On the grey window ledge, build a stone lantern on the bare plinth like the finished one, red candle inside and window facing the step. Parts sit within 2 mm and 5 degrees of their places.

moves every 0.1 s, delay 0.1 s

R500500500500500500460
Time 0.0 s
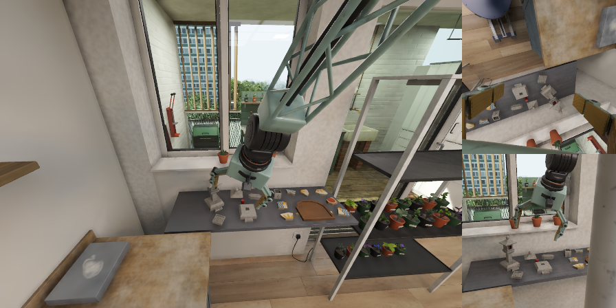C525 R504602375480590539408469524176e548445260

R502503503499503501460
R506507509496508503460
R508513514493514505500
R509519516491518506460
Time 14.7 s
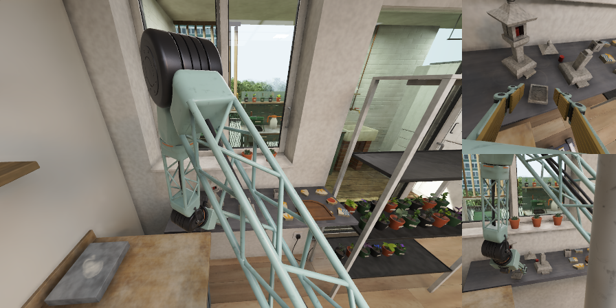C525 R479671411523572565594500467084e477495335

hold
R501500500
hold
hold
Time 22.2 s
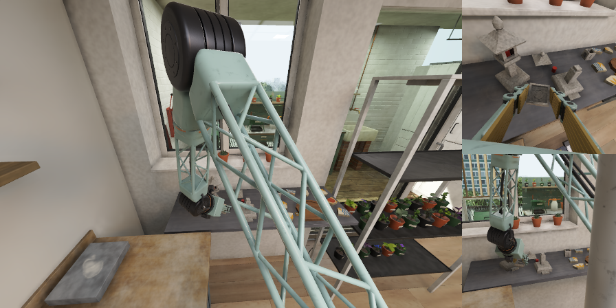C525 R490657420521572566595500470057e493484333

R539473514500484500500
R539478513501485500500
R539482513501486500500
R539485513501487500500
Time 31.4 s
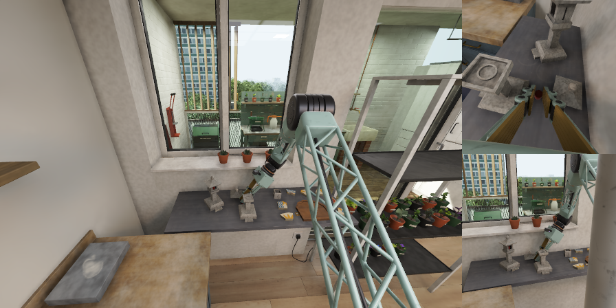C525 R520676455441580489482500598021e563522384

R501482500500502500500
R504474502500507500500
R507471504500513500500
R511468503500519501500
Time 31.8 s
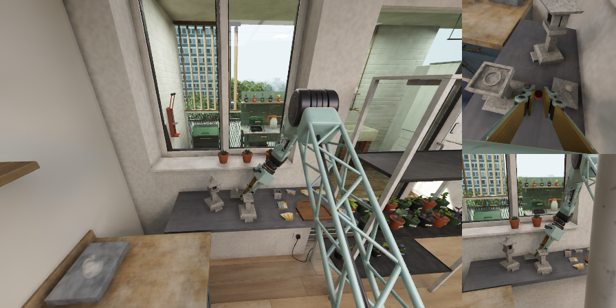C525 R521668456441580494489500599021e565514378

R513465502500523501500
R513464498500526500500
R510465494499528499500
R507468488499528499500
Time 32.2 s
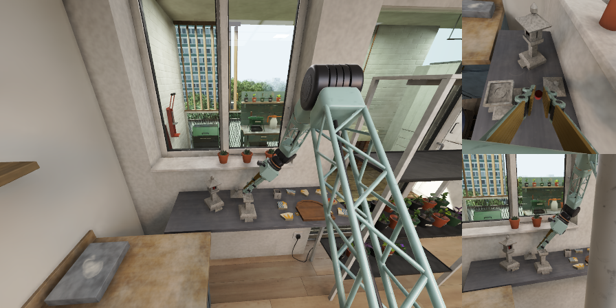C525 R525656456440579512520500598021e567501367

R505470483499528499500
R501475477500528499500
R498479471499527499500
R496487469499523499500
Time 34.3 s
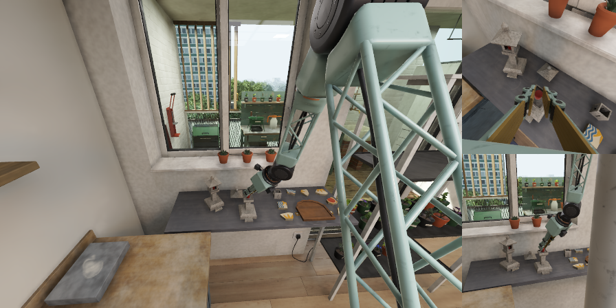C525 R525645433466580550583500556021e553473337

hold
hold
R500501500
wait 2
R500501500499500500517
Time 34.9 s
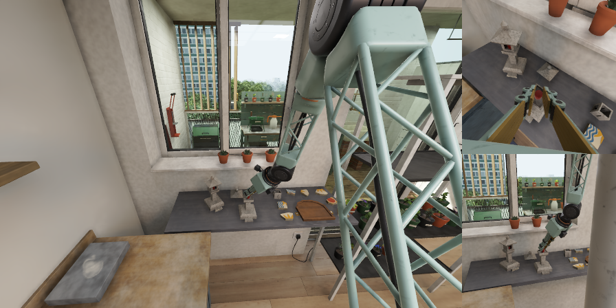C525 R525646432466580550583500556021e553473337

hold
hold
hold
hold
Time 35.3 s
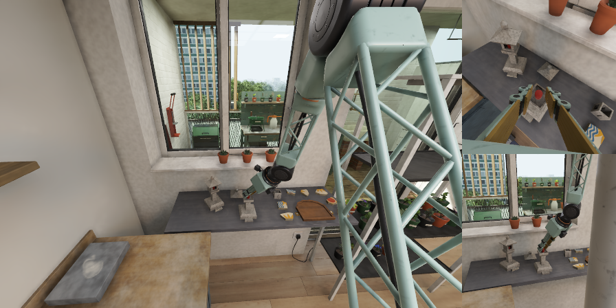C525 R525646432466580549583500556038e553473337

hold
R502491496
R507482494
R518478499501504500500
R529485510502508500500
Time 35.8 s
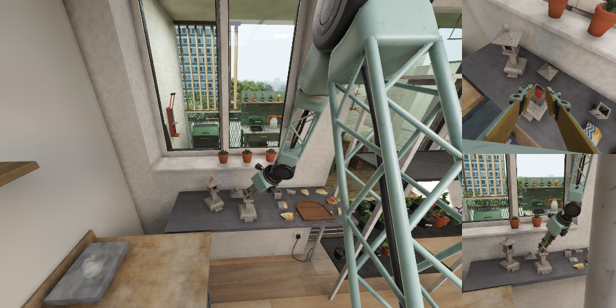C525 R527641431467580550583500555038e555469332

R537498521503512501500
R541510527503515501534
R541517528503516500500
R540516526504517500500
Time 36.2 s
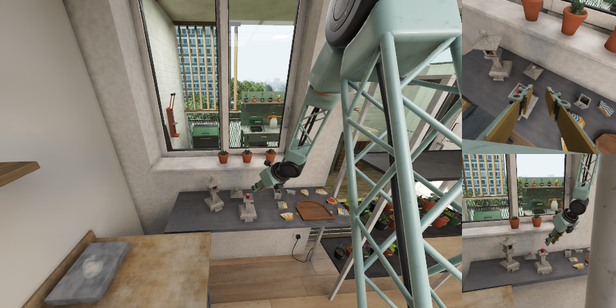C525 R540641438474578557591500542038e559471334

R540517525505518500500
R541519526505519499500
R543521526505519499500
R544522525505518499500
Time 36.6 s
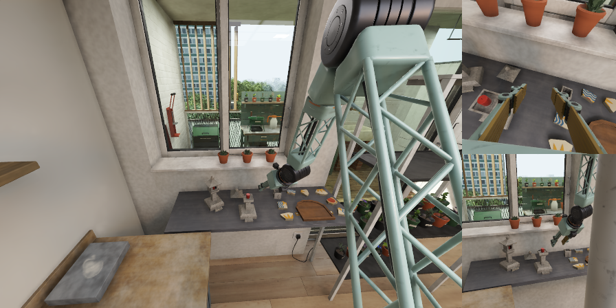C525 R557648449487575565598500519072e563478344

R541524524504516499500
R537524523504514499500
R529522519503511499500
R519518514
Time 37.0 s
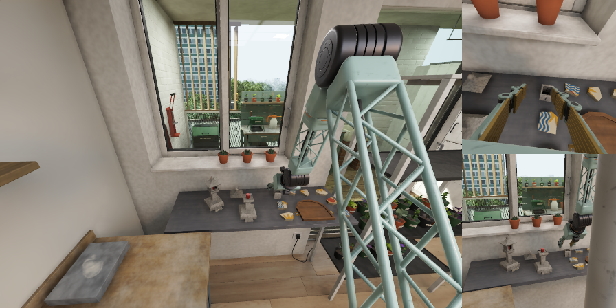C525 R574658460501571570600501498072e568488356

R509512509501503498500
R504508506
R501505503
R501503501
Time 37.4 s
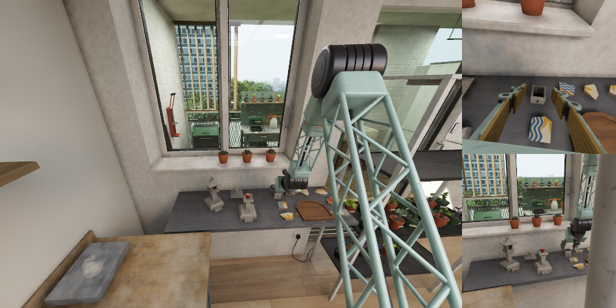C525 R580664464506570571600500492072e569494361

R500502501
hold
hold
R500501500
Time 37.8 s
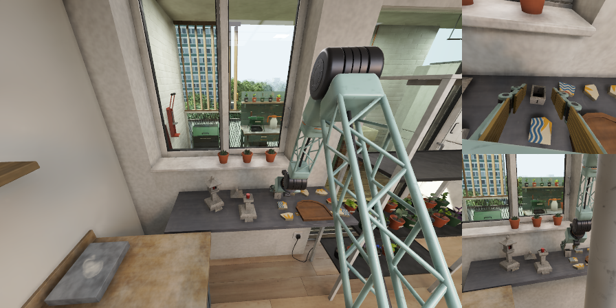C525 R580664465506570571600499492072e569495362

R500507503
R501514508
R501520511
R501521511
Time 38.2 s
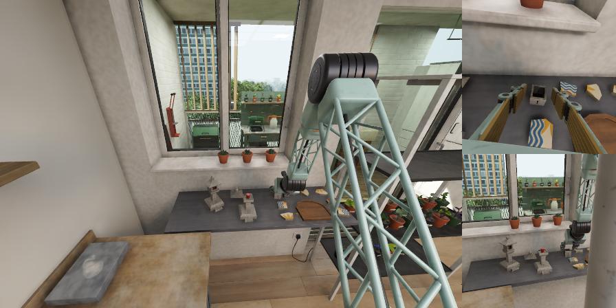C525 R580670468506571571600499492072e569500366

R501518509
R501513506
R500506503
R500502501
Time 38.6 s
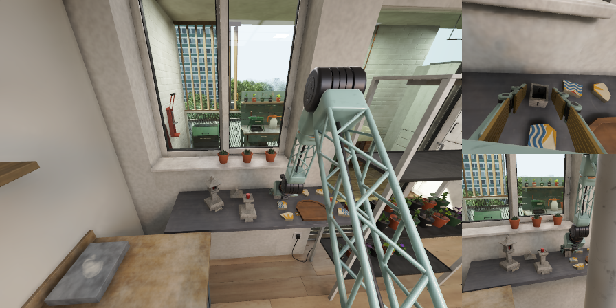C525 R580675471506570571600499492072e570505370

hold
R500500500500500500461
hold
hold
hold
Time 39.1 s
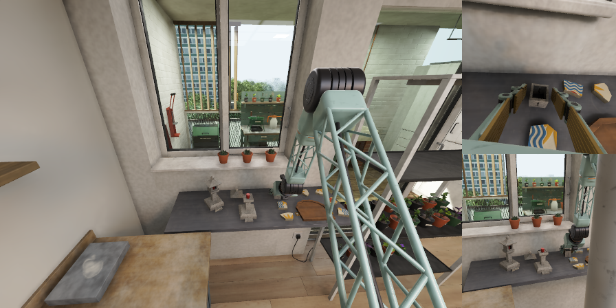C525 R580676471506570571600499492060e570505371

hold
hold
hold
hold
R500491500
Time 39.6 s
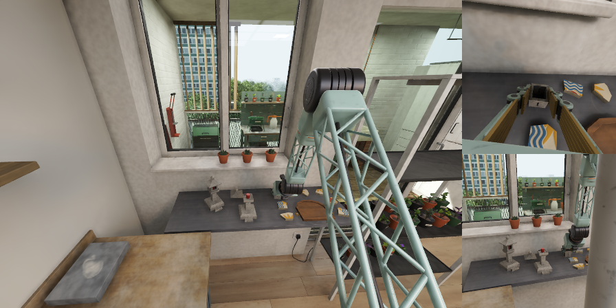C525 R580676471506570571600499492045e570505371

R498482499500498500500
R493475496500493500500
R487473495500488501500
R481474492500484501500
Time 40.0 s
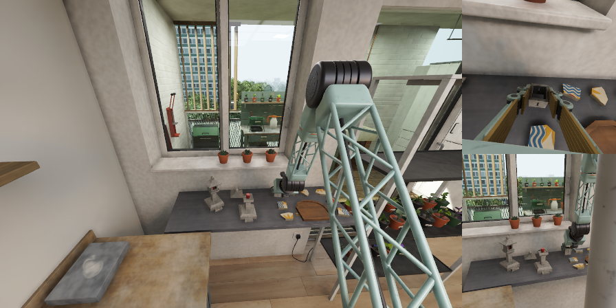C525 R578668470502570571600499498045e571498365

R477476489500481501500
R476479489500479501500
R477482489500479501500
R478484489500479502500
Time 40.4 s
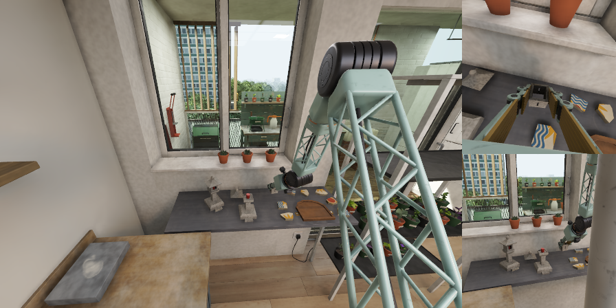C525 R570659466487570570598498520045e573492359

R478485489500478502500
R479486489500478501500
R478486488500477501500
R478485487499476501500
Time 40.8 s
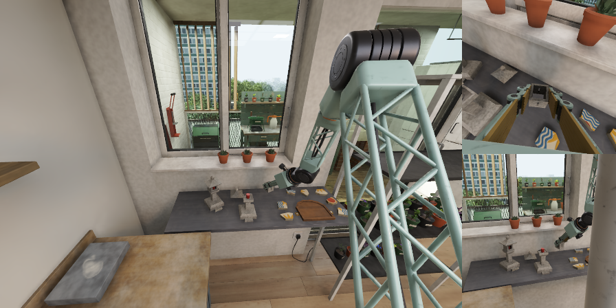C525 R561652462467570563588498548045e577489354

R476485486499474501500
R474484485499473501500
R474484483500473502500
R474483481500472502500
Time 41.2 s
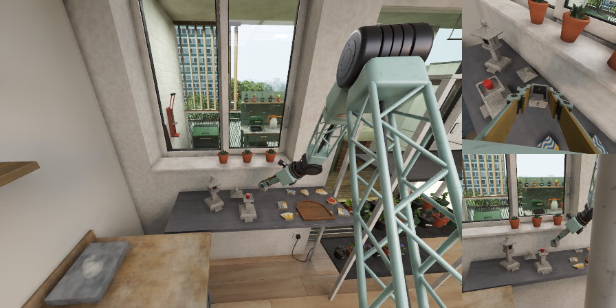C525 R551646456447571547565498576045e580488352

R472483480500471502500
R471483479499471501500
R470483477499472501500
R470483474499473501500
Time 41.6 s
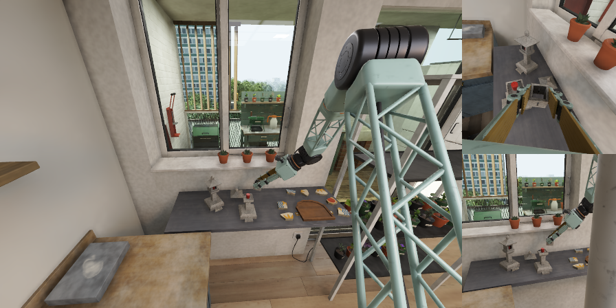C525 R539638448433571523530498595045e578489354

R472486474499478501500
R476492476499483501500
R483500481499489502500
R490508488499494502500
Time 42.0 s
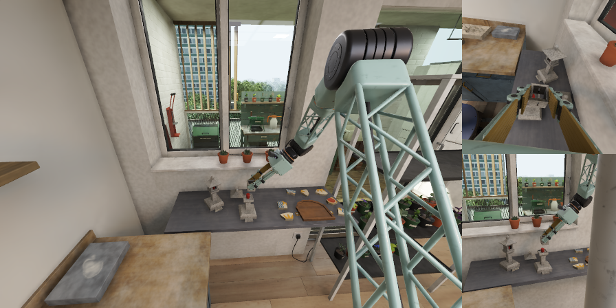C525 R527633436430571499497499600045e572489355

R495509493
R498507497
R500504499
R500503500
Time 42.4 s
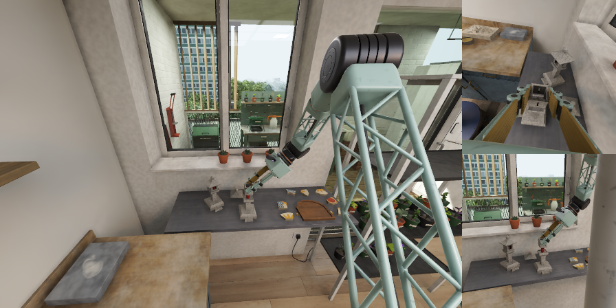C525 R525636434429570496494500600045e572491357

hold
hold
hold
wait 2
R500506500
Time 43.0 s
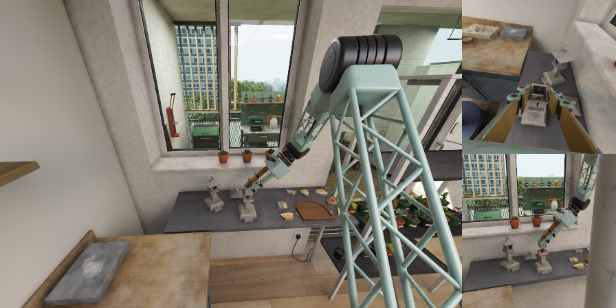C525 R525636434429570496494500600045e572491357

R500512500
R500514500
R501512500
R501509500501500499500
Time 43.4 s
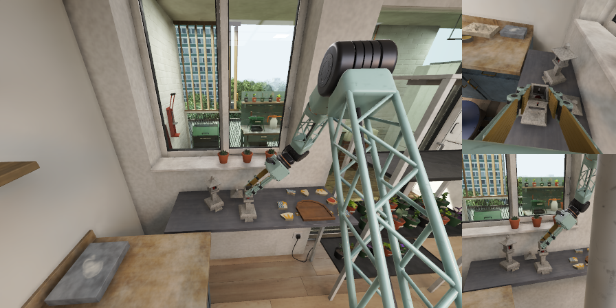C525 R525641433428570496494500600045e573494360

R500508500
R500507500
R500506500
hold
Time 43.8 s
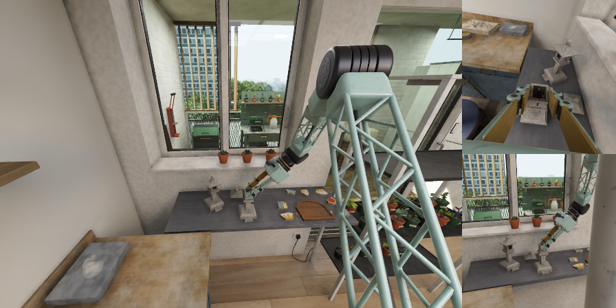C525 R525644434429570496494499600045e573495361

R500501500
hold
R500501500
hold
hold
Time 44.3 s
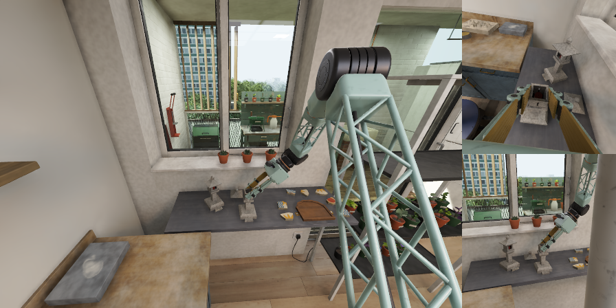C525 R525645434429570496494499600045e573495362

R500501500500500500516
hold
hold
hold
hold
